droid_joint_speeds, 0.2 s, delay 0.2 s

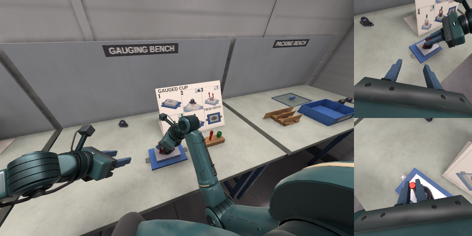R joints 19 -6 -7 112 23 -101 147, 487 -72 943, 39 48 -78, 78 -63 0, 14. L joints 67 55 -76 136 -131 59 41, 414 80 1016, 52 -50 -70, -70 -72 -1, 56. Torso joints 431. Base. Camera 111 -28 1374, 76 -26 -60, -32 -95 0

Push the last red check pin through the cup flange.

[0.03, 0.00, 0.02, 0.03, 0.01, -0.07, 0.02, 0.76, 0.00, 0.00, 0.00, -0.01, 0.00, 0.00, 0.00, 0.49, 0.001, 0.000, 0.000, 0.00]
